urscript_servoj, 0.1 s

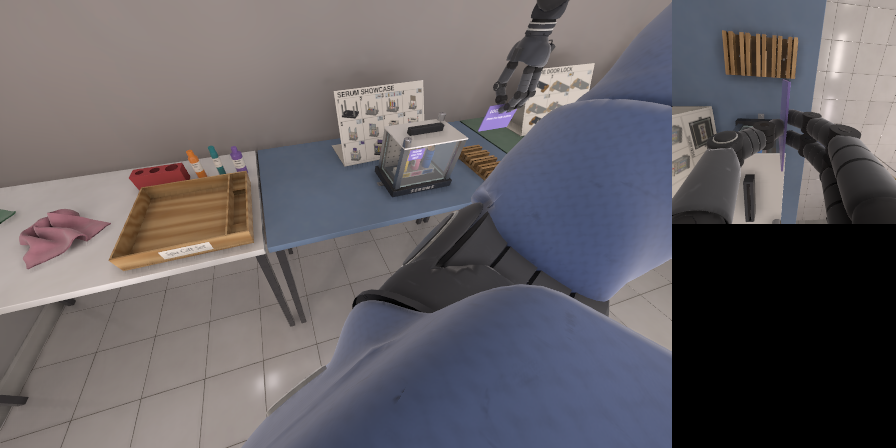R joints 14 134 -53 83 -67 45 -84, 238 -1016 295, -7 3 -100, -86 51 7, 0, tips 0 -10 176, 15 10 177, -15 10 178. Torso joints 639. Base. Head -47 48. Camera 105 -67 593, 46 -48 -75, -73 -69 0
servoj([0.2510, 2.3342, -0.9317, 1.4540, -1.1718, 0.7853, -1.4743])
rq_move(255)
set_thumb([0.000, -0.010, 0.176])
set_index([0.015, 0.010, 0.177])
set_middle([-0.015, 0.010, 0.178])
set_torso([0.639])
set_base([0.000, 0.000, 0.0000])
set_head([-0.8142, 0.8435])

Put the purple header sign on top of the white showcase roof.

servoj([0.2281, 2.3543, -0.8458, 1.5066, -1.2002, 0.7969, -1.4088])
set_thumb([0.000, 0.011, 0.165])
set_index([0.015, -0.006, 0.170])
set_middle([-0.015, -0.006, 0.170])
set_base([0.000, 0.000, -0.0002])
